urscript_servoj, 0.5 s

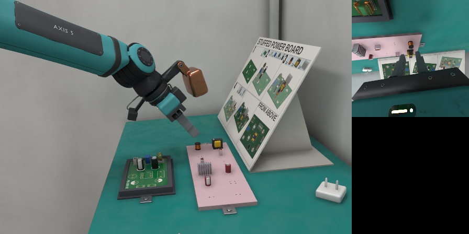R joints -23 6 107 -30 39 52, 776 219 67, 58 -11 -81, 18 98 0, 27. Camera 429 -478 344, 38 88 -29, 90 -42 -8
servoj([-0.3932, 0.1105, 1.8656, -0.5289, 0.6894, 0.9036])
rq_move(193)

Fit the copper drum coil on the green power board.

servoj([-0.3805, 0.1324, 1.8616, -0.5064, 0.6441, 0.8457])
